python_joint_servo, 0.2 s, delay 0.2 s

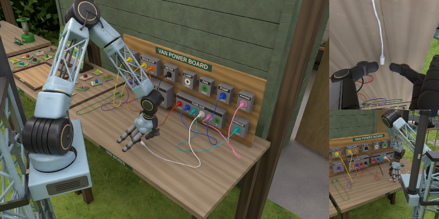R joints -64 47 -49 131 -103 -50 -59, 467 240 44, -12 22 -97, -97 -25 7, 26, tips 0 -26 157, 30 125 157, 0 23 160, -30 124 157. Torso joints 534. Base. Camera 178 -888 985, 29 79 -54, 94 -34 1
arm.servo_j([-1.115, 0.816, -0.859, 2.288, -1.805, -0.872, -1.031])
arm.gripper.move(0.026)
arm.move_thumb(0.000, -0.026, 0.157)
arm.move_index(0.030, 0.125, 0.157)
arm.move_middle(0.000, 0.023, 0.160)
arm.move_ring(-0.030, 0.124, 0.157)
torso.move(0.534)
base.move(0.000, 0.000, 0.000)

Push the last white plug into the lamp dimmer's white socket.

arm.servo_j([-1.105, 0.848, -0.828, 2.278, -1.769, -0.855, -1.056])
arm.gripper.move(0.027)
arm.move_ring(-0.030, 0.125, 0.157)
